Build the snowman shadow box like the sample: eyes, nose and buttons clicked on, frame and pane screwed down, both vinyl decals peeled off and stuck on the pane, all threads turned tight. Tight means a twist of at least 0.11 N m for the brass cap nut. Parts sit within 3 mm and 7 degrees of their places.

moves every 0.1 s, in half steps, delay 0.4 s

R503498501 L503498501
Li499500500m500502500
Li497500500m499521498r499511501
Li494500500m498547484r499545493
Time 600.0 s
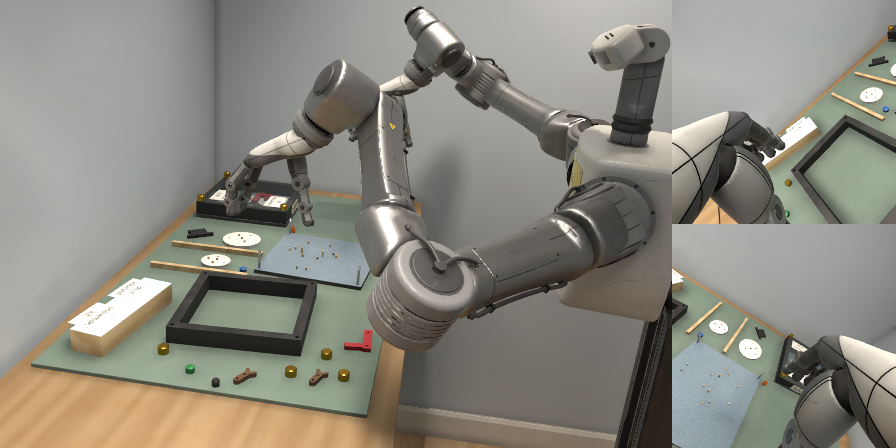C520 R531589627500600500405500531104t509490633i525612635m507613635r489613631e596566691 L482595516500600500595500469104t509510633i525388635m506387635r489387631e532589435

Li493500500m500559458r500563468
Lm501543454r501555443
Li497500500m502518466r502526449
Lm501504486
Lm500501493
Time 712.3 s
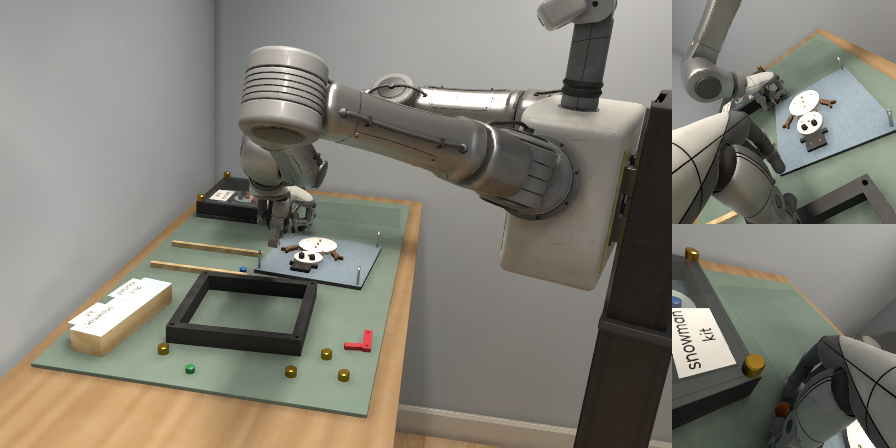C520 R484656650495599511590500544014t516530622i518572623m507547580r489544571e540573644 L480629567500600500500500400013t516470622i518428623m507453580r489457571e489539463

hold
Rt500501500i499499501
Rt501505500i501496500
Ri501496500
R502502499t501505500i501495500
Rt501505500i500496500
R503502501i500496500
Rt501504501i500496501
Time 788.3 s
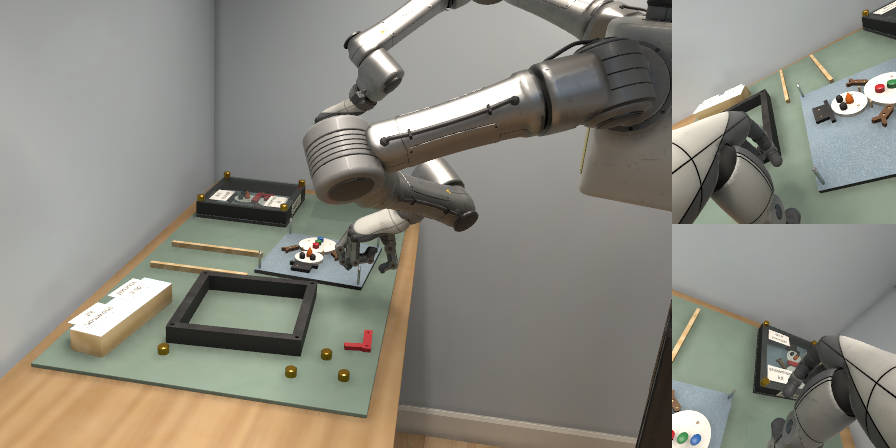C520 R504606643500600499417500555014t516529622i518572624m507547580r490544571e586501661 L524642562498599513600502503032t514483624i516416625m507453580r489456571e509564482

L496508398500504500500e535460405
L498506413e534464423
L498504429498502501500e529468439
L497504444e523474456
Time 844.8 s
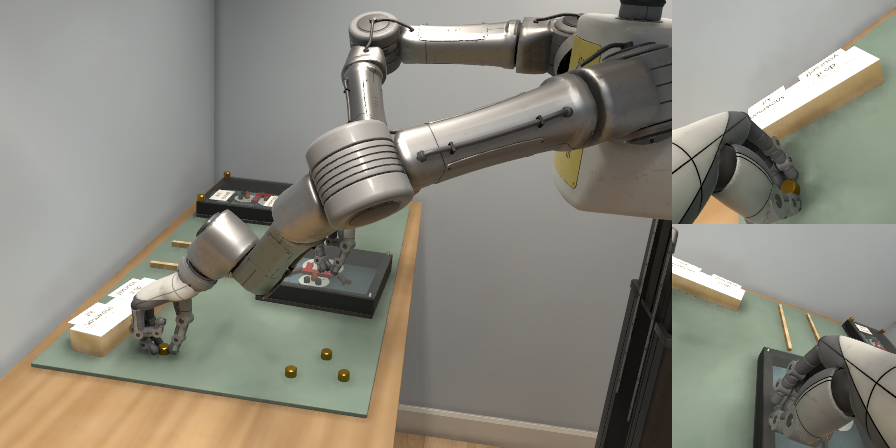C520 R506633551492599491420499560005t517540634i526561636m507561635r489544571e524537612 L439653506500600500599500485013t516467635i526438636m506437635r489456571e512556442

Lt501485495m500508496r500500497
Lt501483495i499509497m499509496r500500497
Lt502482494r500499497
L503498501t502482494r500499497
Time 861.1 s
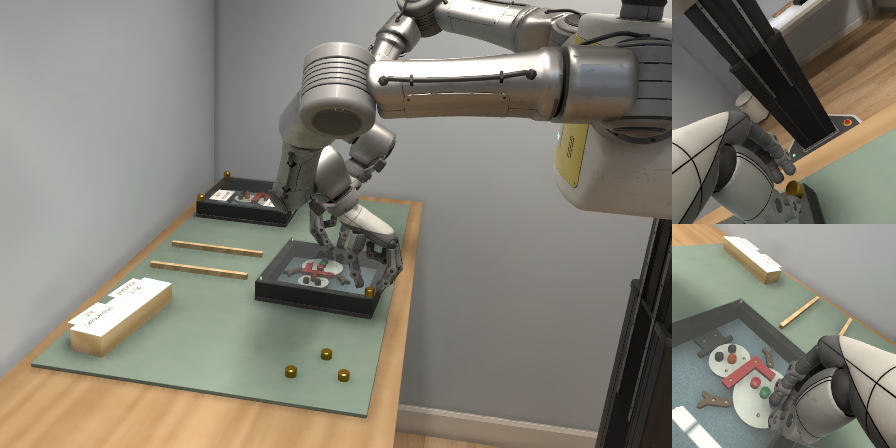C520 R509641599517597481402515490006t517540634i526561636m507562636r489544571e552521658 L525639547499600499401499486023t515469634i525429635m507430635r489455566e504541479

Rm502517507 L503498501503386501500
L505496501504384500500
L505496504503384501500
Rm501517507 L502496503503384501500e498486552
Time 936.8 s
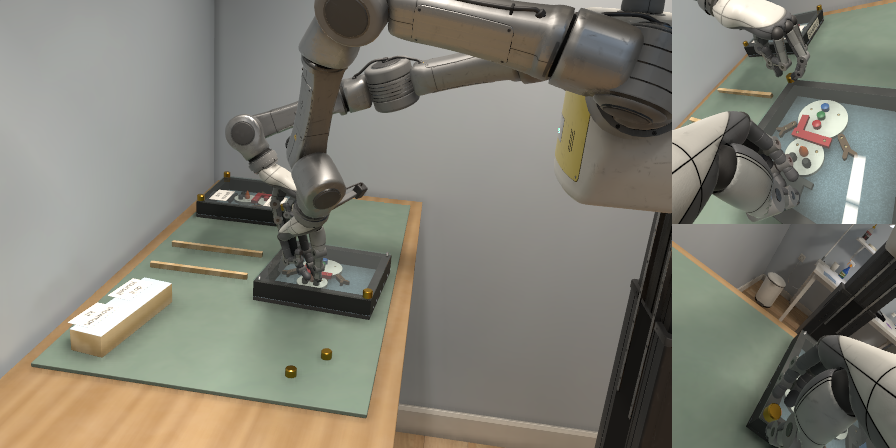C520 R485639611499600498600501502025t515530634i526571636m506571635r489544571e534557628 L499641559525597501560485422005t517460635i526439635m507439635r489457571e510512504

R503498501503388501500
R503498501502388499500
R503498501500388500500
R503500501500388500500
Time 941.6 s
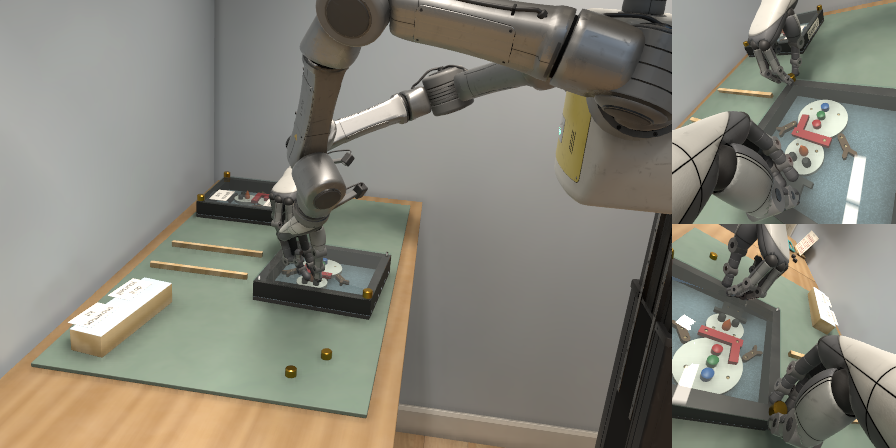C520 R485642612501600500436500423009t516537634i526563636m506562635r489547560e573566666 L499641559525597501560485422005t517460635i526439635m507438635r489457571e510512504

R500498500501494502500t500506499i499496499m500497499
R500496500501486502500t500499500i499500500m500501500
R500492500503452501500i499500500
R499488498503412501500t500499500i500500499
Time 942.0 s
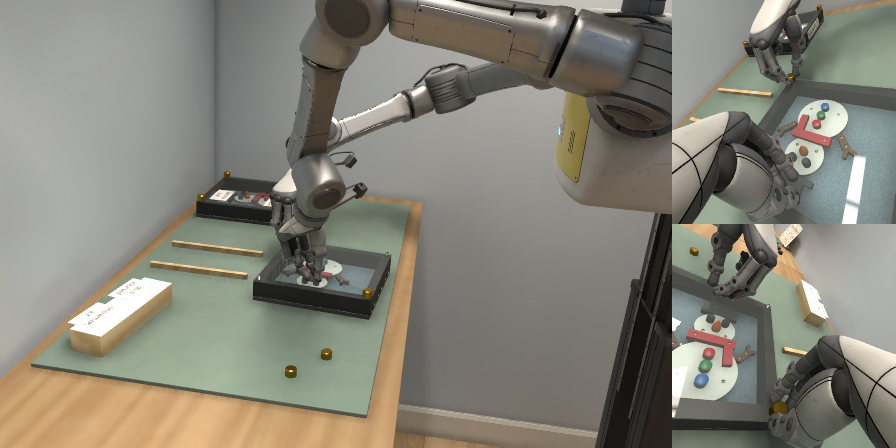C520 R485642612501600499435500424009t516537634i526563636m506562635r489547560e573566667 L499641559525597501560485422005t517460635i526439635m507438635r489457571e511512504

R498486497501392502500t500499500i500499499m500500499
R500486496501386502500t500497500i499500499m500502500 Lm502479508
R500490496501384502500t499494500i499505499m500507500r500499503
R500496496500384500500i499507499r500499505
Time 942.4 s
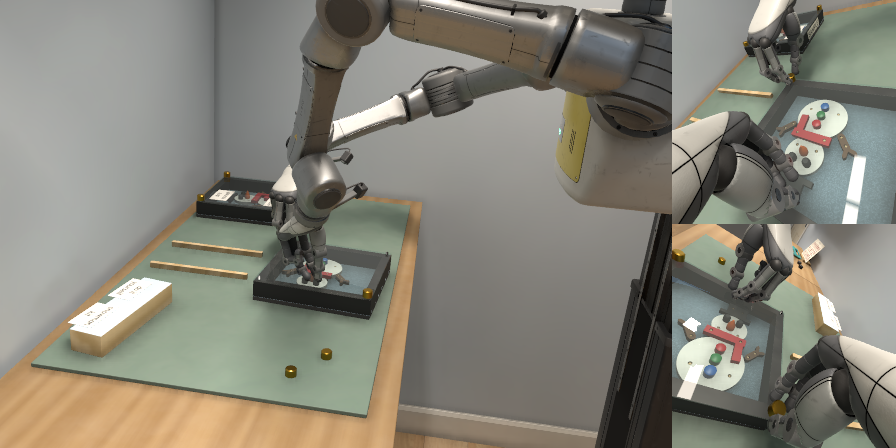C520 R485641612501600500465500406013t516536634i527567637m506564635r489547560e568569662 L499641559525597501560485422005t517460635i526439635m507438635r489457571e510512504

R500498496502382499500i500505499m501505500r500499506
R501498495504384500500r500499506
R501496495504384500500i500499500r500499505
R502496496503384501500r500498504 Lm501478507
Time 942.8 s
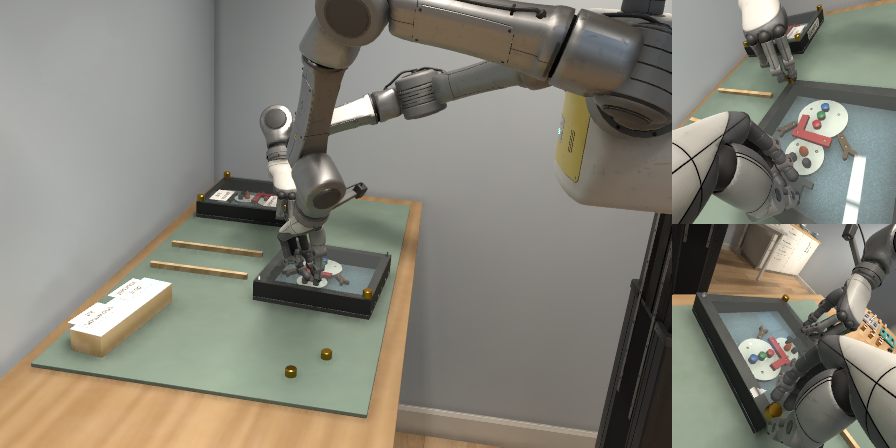C520 R485639612500600498548499412022t515531634i526570636m506569635r489546563e549567646 L499641559525597501560485422005t517460635i526439635m507439635r489457571e510512504

R502496499503384501500r500498503 Lm501478507
R502498499504384500500 Lm501478507
R502498499504382500500
R502498499503382501500
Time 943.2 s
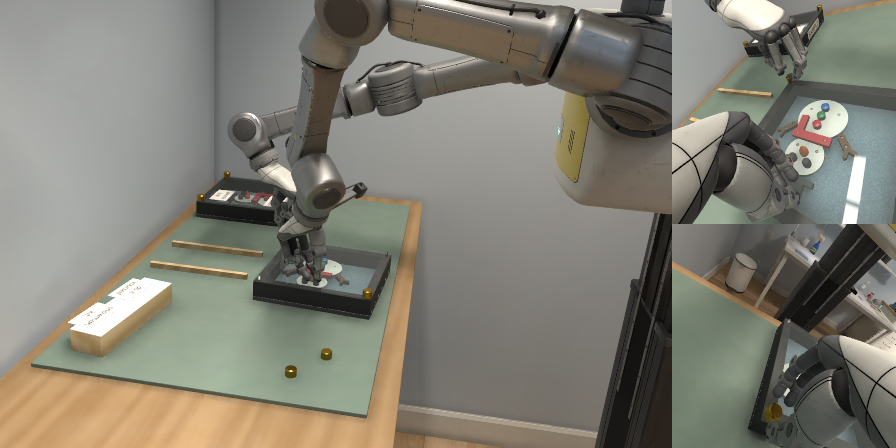C520 R485639611500600498598500479025t515530634i526571635m507571635r489545569e536560629 L499641559525597501560485422005t517460635i526439635m507439636r489457571e511511504

R503498498502384499500
R504498500502386499500
R503498501500386500500
R502498499500388500500
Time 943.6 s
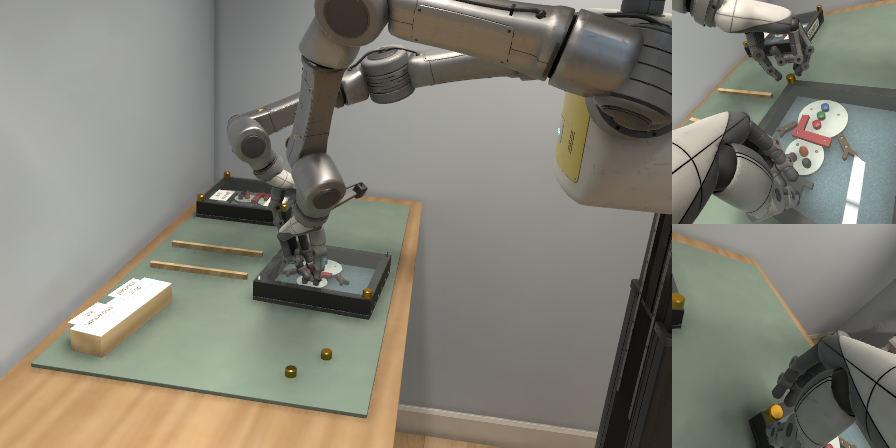C520 R485639611499600499578501562025t515530634i526571635m507571635r489543571e533551628 L499641559525597501560485422005t517460635i526439635m507439636r489457571e511511504

R502500499500388500500
R503500501500390500500
R503500501500390500500
R501504502500388500500
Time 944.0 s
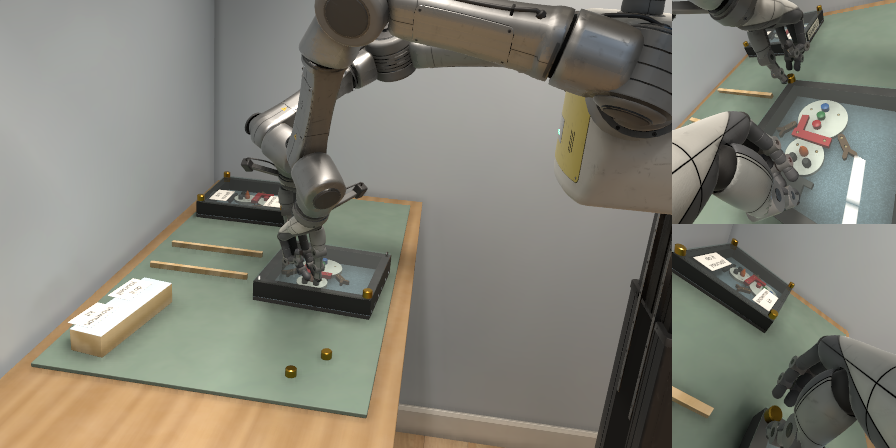C520 R485639611500600500502500600025t515530634i526571635m507571635r489543571e534540636 L499641559525597501560485422005t517460635i526439635m507439636r489457571e511512504

R500510500498388501500 Lm502478506
R501512502498392501500
R501508502498428501500
R501502502498472501500
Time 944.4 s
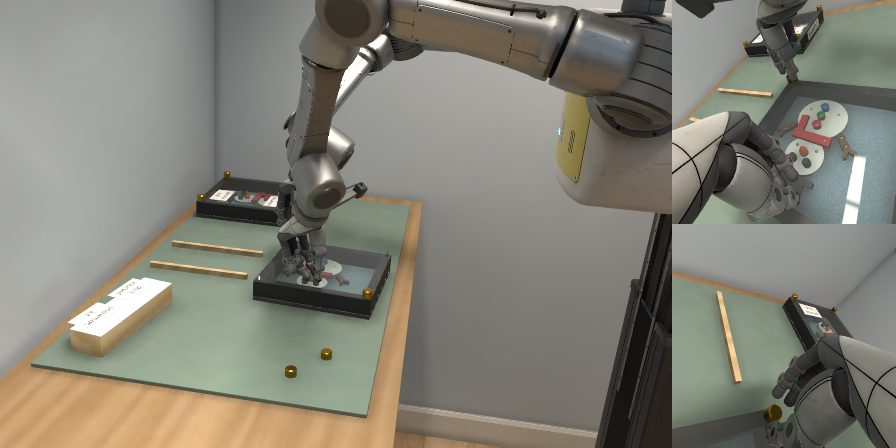C520 R485639612501600501425500566025t515530634i526571635m507571635r489543571e541531647 L499641559525597501560485422005t517460635i526439635m507439636r489457571e511512504

Lm501479507
hold
Rm500499500
R500500500498504501500t501504500i500496500m500496500
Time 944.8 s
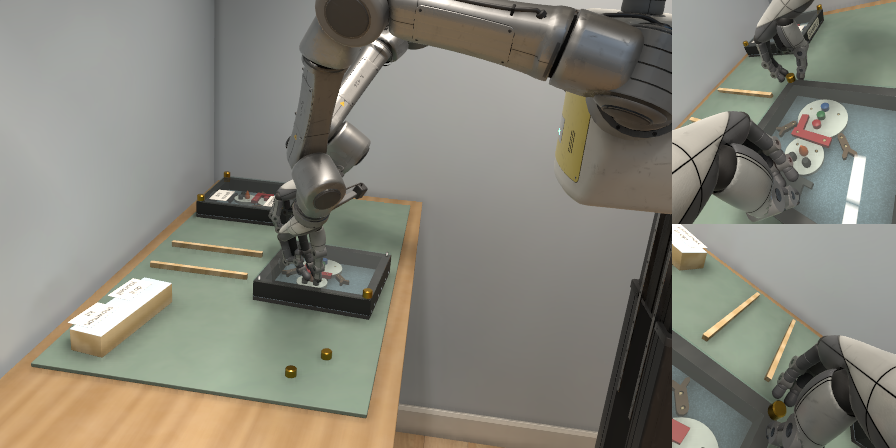C520 R486641612501600501402500518025t515530634i526571635m507571635r489543571e547527654 L499642559525597501560485422005t517460635i526439635m507438635r489457571e510512504

R499502498498508501500m500495500 Lm501479508
R499502498500510500500t501504500i500495500m500495500e493506492
R501500497500510500500t501503500i500495500m500495500e489504490
R501498497500512500500t500503500i500495500m500495500
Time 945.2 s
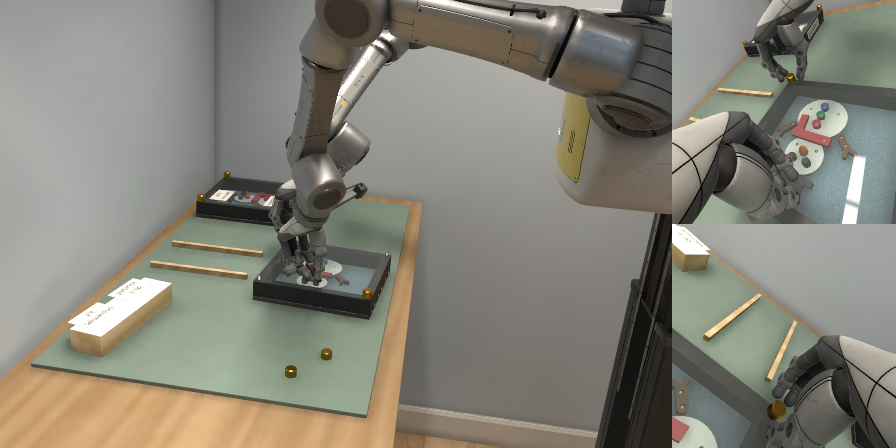C520 R486642612500600500402500519023t515531634i526570635m507570635r489543571e547527654 L499641559525597501560485422005t517460635i526439635m507438635r489457571e510512504

R501498497500518500500t501503500i499500500m500495500
R501500497500548500500t500499500i499499500m500499500
R501500497500586500500t500506498i499496498m500497498r500500499
R500500496502606499500t501514496i499491498m500495497r500500497e456540445 Lm502479508
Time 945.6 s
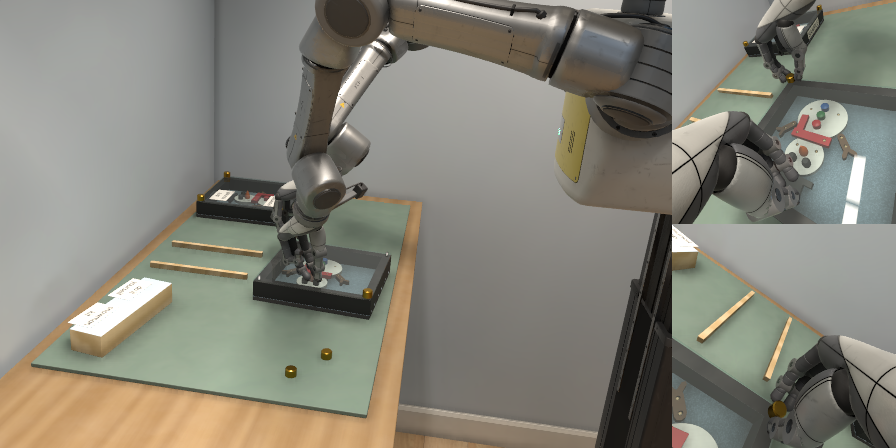C520 R486642612500600499404500527014t516535634i526565636m507564636r489543571e546528653 L499641559525597501560485422005t517460635i526439635m507438635r489457571e510512504

R500500496502612499500t502521493i498489496m499492496
R500500496502612499500t502520493r500500497
R498500497501612497500t502520493m499492496r500500497 Lm502479507
R498500497501612497500t501519494i499490497m500493497r500500497
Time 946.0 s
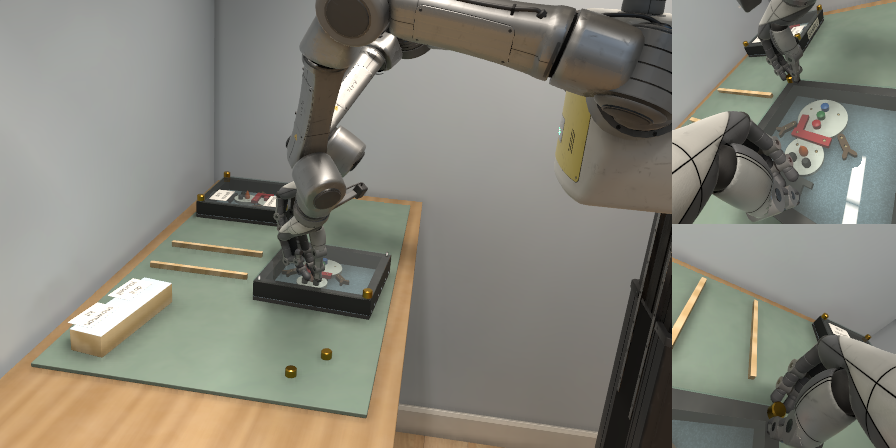C520 R485642612500600499433501574012t516535634i526564635m507562635r489543570e541534646 L499641559525597501560485422005t517460635i526439635m507439635r489457571e511512504

R499500498502612499500t501519494r500500497
R497500499500612500500t501519494r500501497
R497500499500612500500t501519493r500501497 Lm501480507
R497500499500612500500t501518493i497490496m500492496r500501497
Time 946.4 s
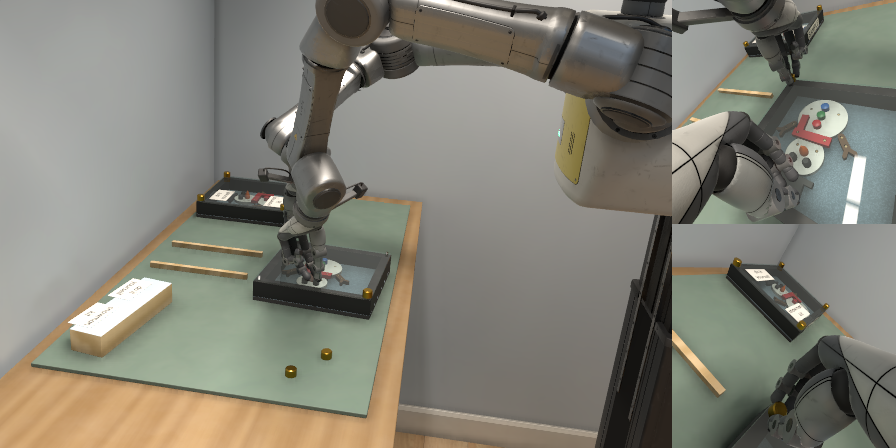C520 R485642611500600499512501599010t516536634i525564635m506561634r489543566e534545635 L499641559525597501560485422005t517460635i526439635m507439636r489457571e511512504

R498500501500612500500t501518493
R498500501500612500500t501517494i497489496r500501498
R499500503500610500500t501517494
R499500503498610501500t501517494r499502499
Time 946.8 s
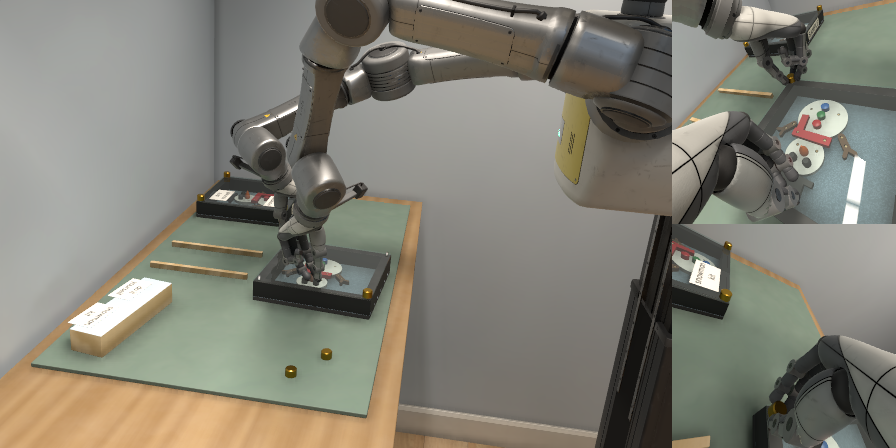C520 R485642611500600500583500556009t516537634i527564636m507562635r489544562e533555627 L499641559525597501560485422005t517460635i526439635m507439636r489457571e511512504

R499500503498612501500t501517494
R500500504500612500500t500517494
R502500503500612500500t500517494
R502500503499614503500t500517494
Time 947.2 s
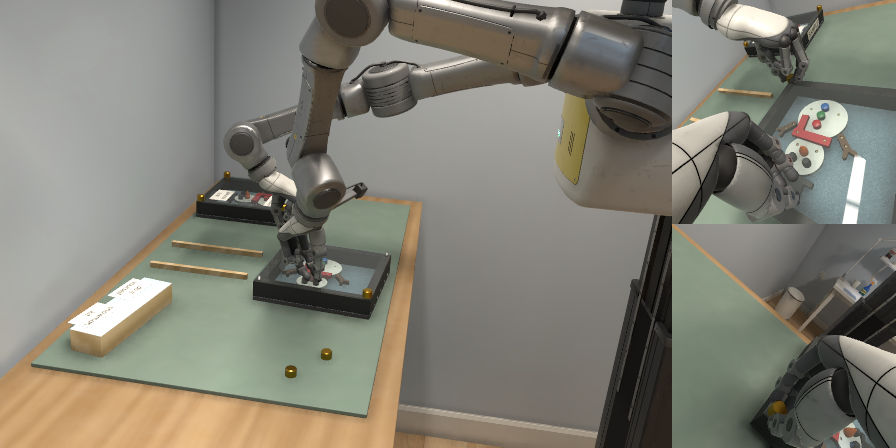C520 R485642611500600500597500476010t516537634i526564636m507562635r489546560e535563627 L499641559525597501560485422005t517460635i526439635m507438636r489457571e511512504

R502500503499614503500t500518494
R502500503498614501500t500518494
R502500503498612501500t500518494
R503500501498610501500t500518494
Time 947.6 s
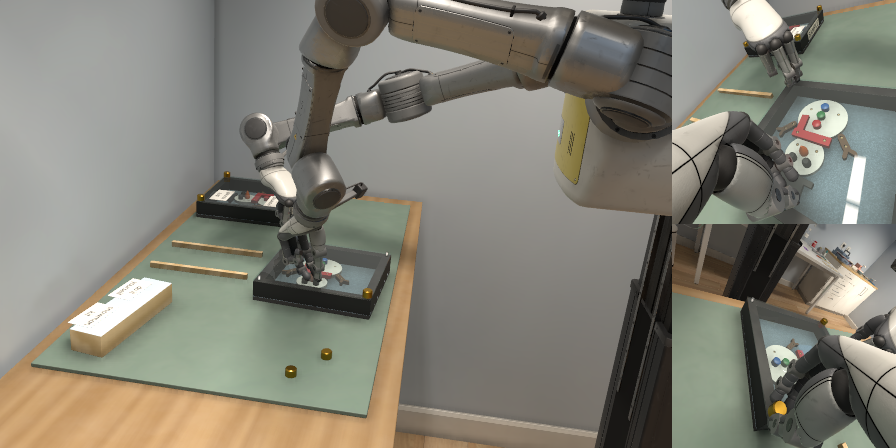C520 R485642612500600501546500411010t516537634i526564636m507562635r488547560e549569644 L499641559525597501560485422005t517460635i526439635m507439636r489457571e511512504

R503500501499606503500t500518494 Lm501481506
R503500501498576504500t500518494
R502498499498532504500t500518494m499492497
Rt500518494
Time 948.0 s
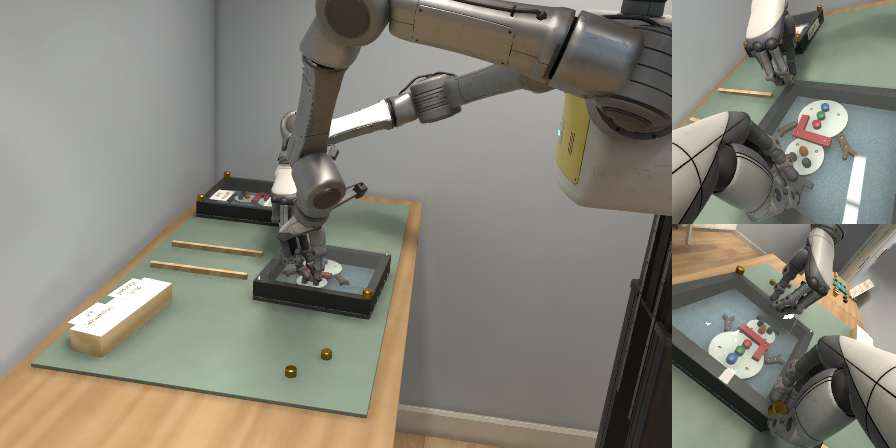C520 R485642612501600501464501407010t516537634i526564636m507562635r488547560e568570662 L499641559525597501560485422005t517460635i526439635m507438636r489457571e511512504

Rt500518494
Rt500516494i498490496m500493497
R502498499500498500500t500507498i499495499m500497499
R502498499500492500500t500499500i500501500m501500500
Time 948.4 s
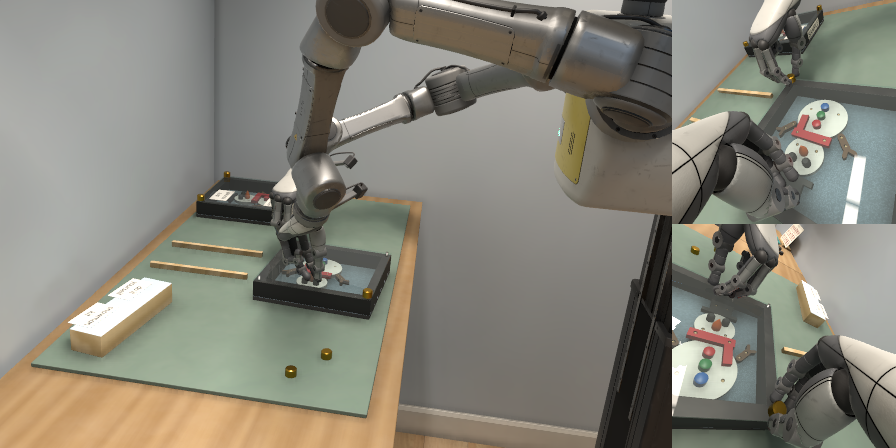C520 R485642612500600500435500424009t516537634i526564636m506561635r488547560e573567667 L499641559525597501560485422005t517460635i526439635m507439635r489457571e511512504

R500494500502462499500m500501500
R500490500502420499500t500499500
R499486498500396500500t500499500i500500499m500500499 Lm501481507
R500486496500388500500t500498500i499500499m500501499
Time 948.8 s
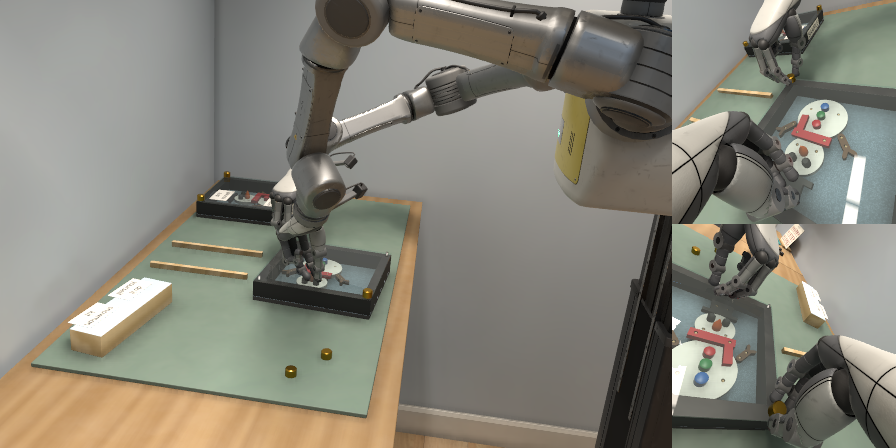C520 R485642612500600499437499422011t516537634i526565636m506562635r488547560e574567666 L499641559525597501560485422005t517460635i526439635m507439635r489457571e511512504

R500490496500386500500t499494500i499505499m500506499r500499502
R498494497502386499500t499495500m500508500r500498505
R498496497503388501500i500504500r501497507
R501498497504386500500r501498507
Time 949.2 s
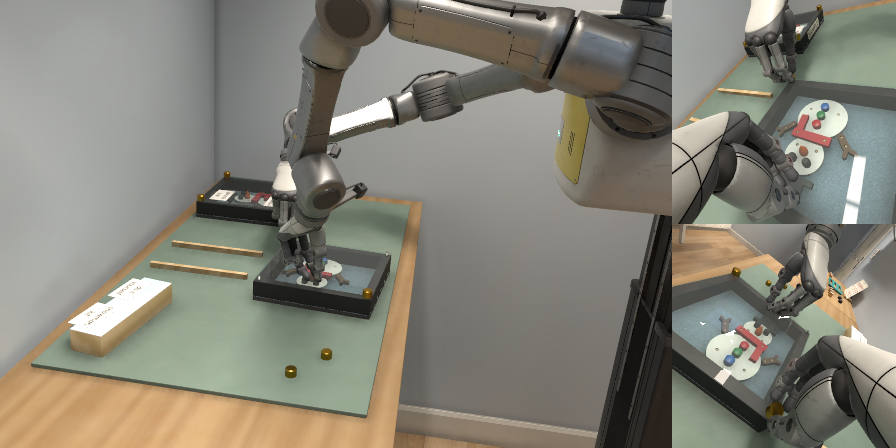C520 R485640612499600499503499400013t516535634i526566635m506563635r488547560e560570656 L499641559525597501560485422005t517460635i526439635m507439635r489457571e511512504

R501498497504386500500r500499506
R501496497504388500500r500500504 Lm502481508
R502496499504388500500
R502498499504386500500
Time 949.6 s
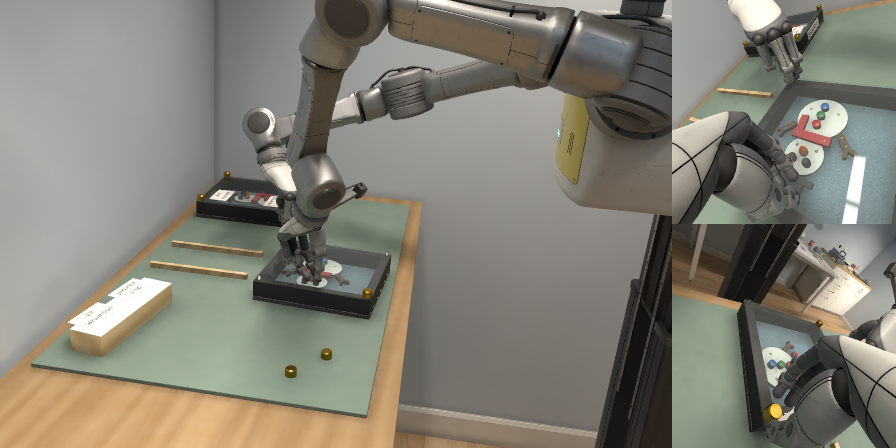C520 R485639612499600498578499438025t515531634i526571635m506571635r489544567e542565637 L499641559525597501560485422005t517460635i526439635m507439635r489457571e511512504

R502500499504386502500
R502500499504386502500
R503498501503386501500
R501498502503386501500 Lm501481507
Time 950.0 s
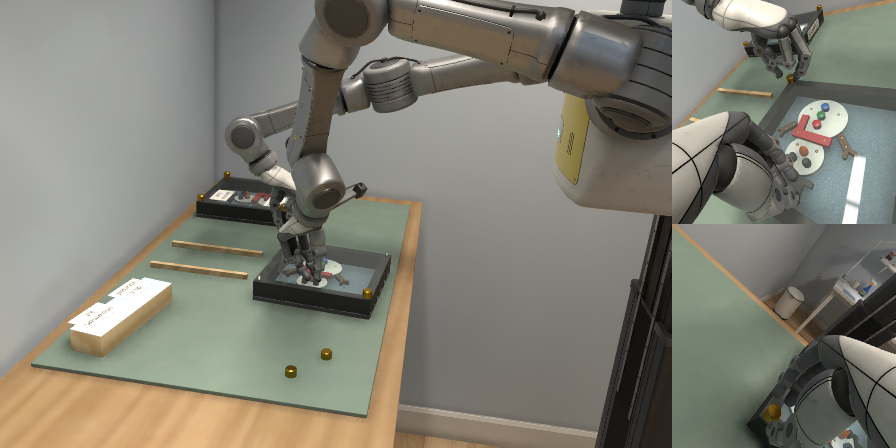C520 R485639611500600498598500519025t515530634i526571635m506571635r489544571e534558627 L498641559525597501560485422005t517460635i526439635m507439636r489457571e511511504

R502498499500388500500
R503498498500388500500
R503498501501390502500
R503498501501390502500
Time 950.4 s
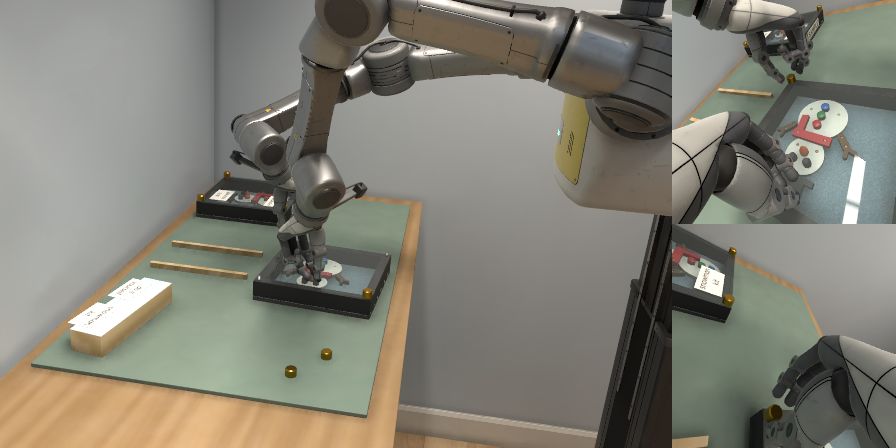C520 R485639612500600499548501588025t515530634i526571635m506571635r489544571e533547632 L498641559525597501560485422005t517460635i526439635m507439636r489457571e511511504

R502500499500388500500
R502504499500388500500 Lm501481506
R501508502498388501500
R501512502498388501500
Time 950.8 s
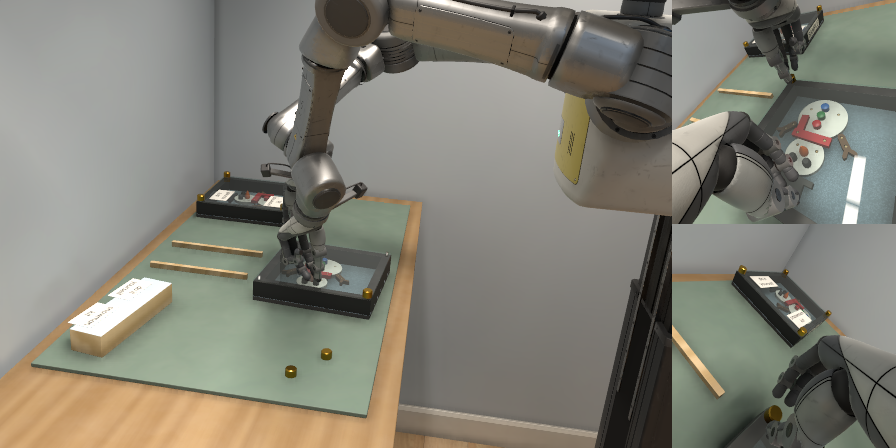C520 R485639612500600500465500594025t515530634i526571635m506571635r489544571e537536641 L499641559525597501560485422005t517460635i526439635m507439636r489457571e511512504

R501510502498418501500
R501504502498466501500
hold
hold
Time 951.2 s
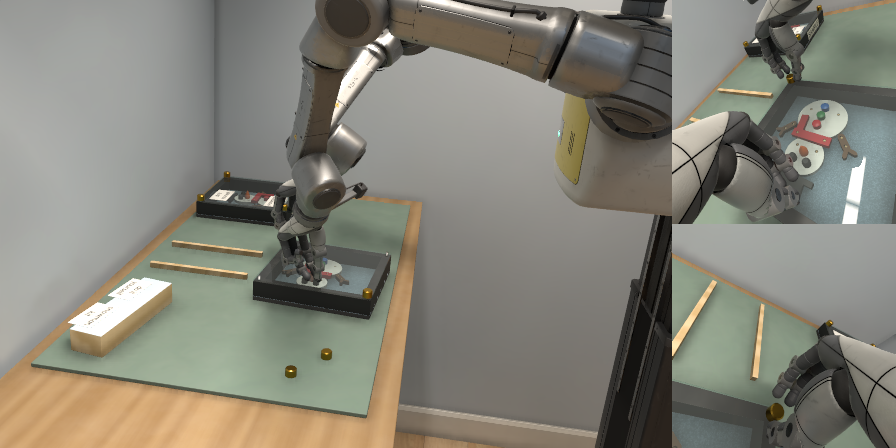C520 R486641612501600500406500533025t515530634i526571635m506571635r489544571e546529653 L499641559525597501560485422005t517460635i526439635m507439635r489457571e511512504

R499498498
hold
R499498498
Lm501481507
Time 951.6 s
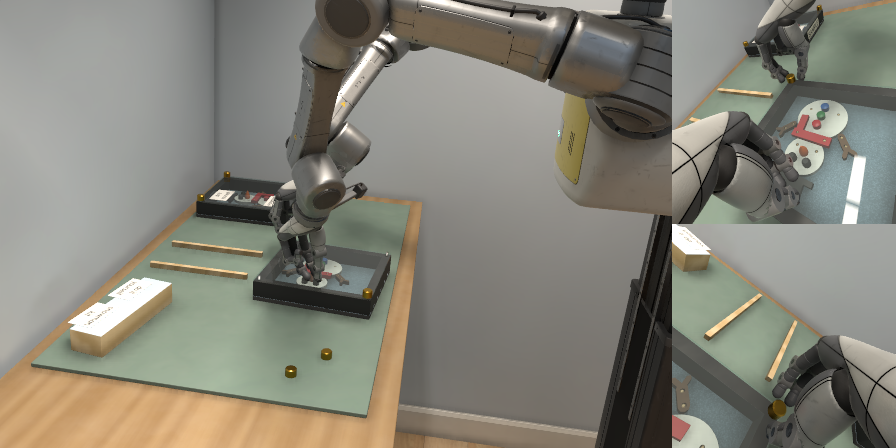C520 R486642612500600500402500518025t515530634i526571635m506571635r489544571e548528655 L499641559525597501560485422005t517460635i526439635m507439635r489457571e511512504

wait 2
R501500497500504500500t500501500i500499500m500499500
R501502497500508500500t501504500i500496500m500496500
R501502497502508499500
R502500499502508499500i500496500m500496500
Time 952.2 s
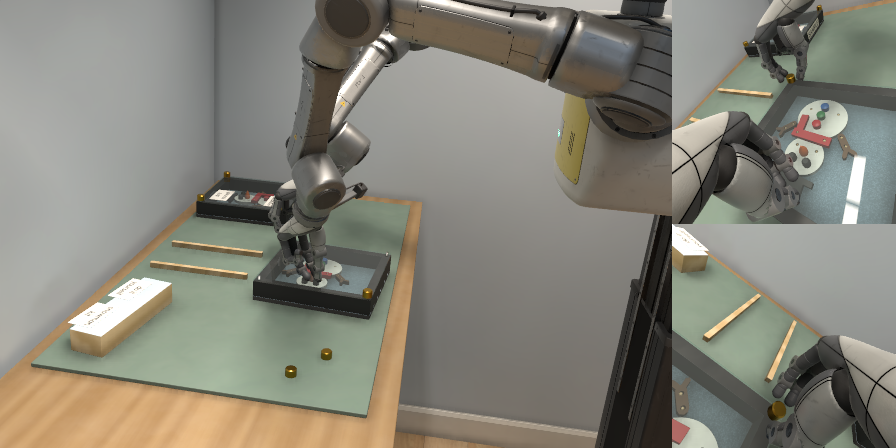C520 R486642612500600499402500519025t515530634i526571635m506571635r489544571e548528655 L499641559525597501560485422005t517460635i526439635m507439635r489457571e511512504

R500498500501514502500t500503500i500496500m500496500
R502500499500524500500i500496500m500496500
R501500497500556500500t500503500i500496500m500496500
R500500496500592500500t500499500i499500500m500496500
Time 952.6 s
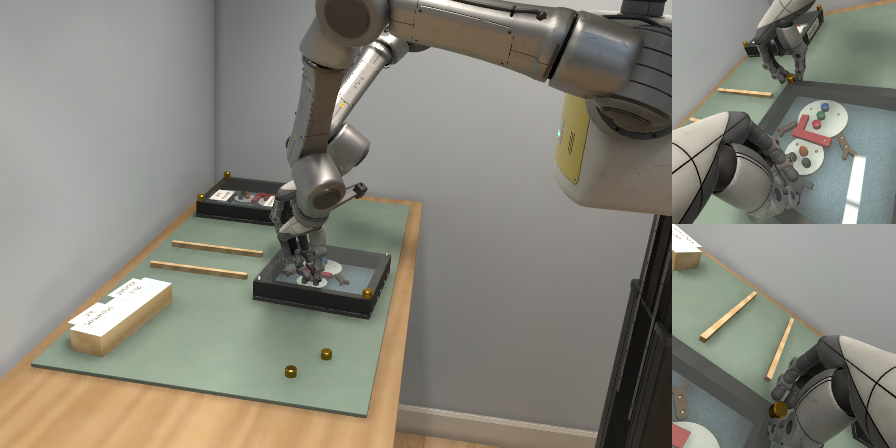C520 R486642612500600500403500525017t516534634i526568635m506568635r489544571e547529654 L499641559525597501560485422005t517460635i526439635m507439635r489457571e511512504

R500500496502608499500m500495500
R500500496502610499500t501507498i499497499m500497499e455542434
R500500496502612499500t502516496i499492498m500495497r500500497
R500500496502612499500t502522493i499489497m500493495
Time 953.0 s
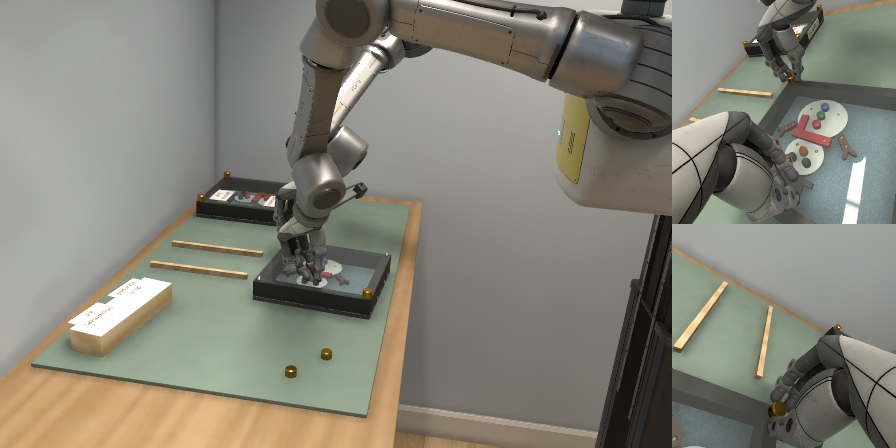C520 R485642612500600499422500563013t516535634i526565636m506564635r489544571e543534650 L499641559525597501560485422005t517460635i526439635m507439635r489457571e511512504

R500498496502612499500t502520493i499491497m500492495r500500497
R499498498500612500500t502519494i498490497m499491496r500500497 Lm502482507
R497498499500610500500t502518494r500500497
R497500499500612500500t502518494r500500497
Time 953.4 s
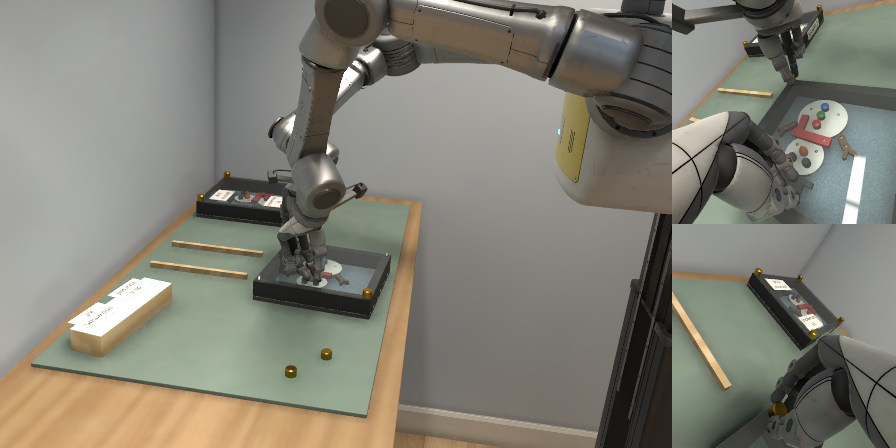C520 R485642611500600499495500600010t516537634i526564635m507563635r489544569e536543637 L499641559525597501560485422005t517460635i526439635m507438635r489457571e511512504

R497500499500612500500t502518494i498489496r500501497
R498498501500610500500t501518494r500501497
R500500500500610500500t501517494r500501497
R501500502500610500500t501517494
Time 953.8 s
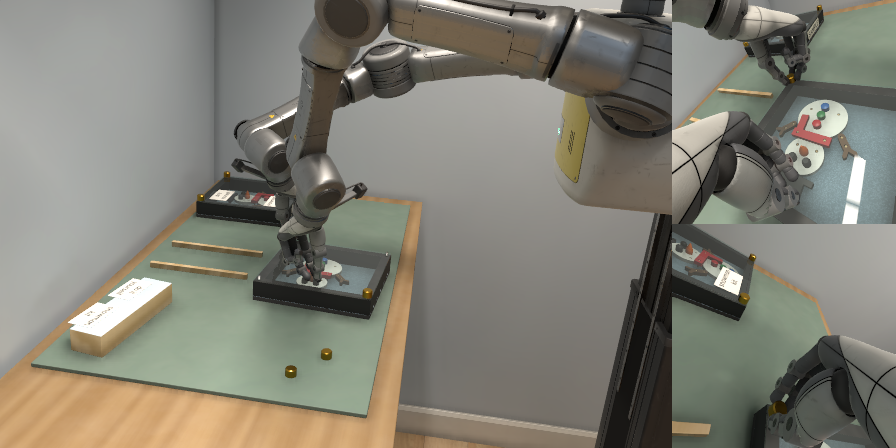C520 R485642611500600500572500569009t517538634i526564636m506562635r489544565e533554628 L498641559525597501560485422005t517460635i526439635m507439635r489457571e510512504

R501500502498610501500t501517494r500501498 Lm501482508
R502500499498612501500t501517494
R502500496498612501500t501517494r500501499
R501500495499610503500t501516494i496493497r500501499 Lm501480507
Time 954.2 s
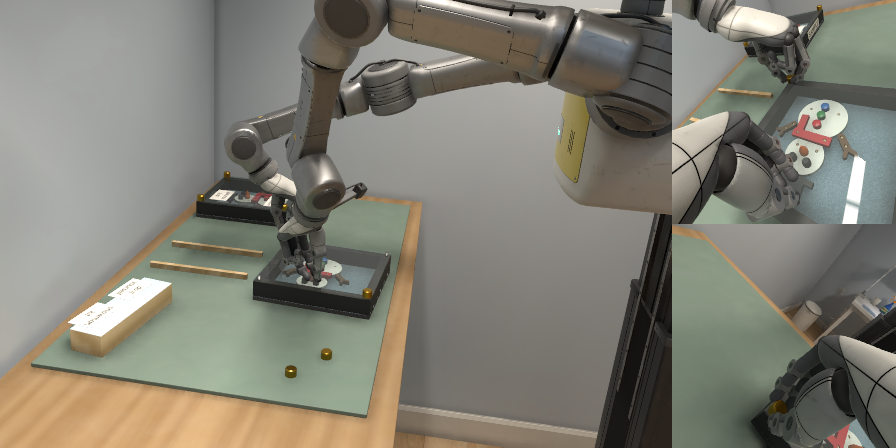C520 R485642612500600501600500492009t517538634i527564636m505562635r489545562e534562625 L498641559525597501560485422005t517460635i526439635m507439635r489457571e510512504

R501500497499610503500t501516494
R501500497498612501500t501517494m501489495
R499500498498612501500t501517494m501488495 Lm501480506
R499500498499612503500t501517494m500490496e595520572
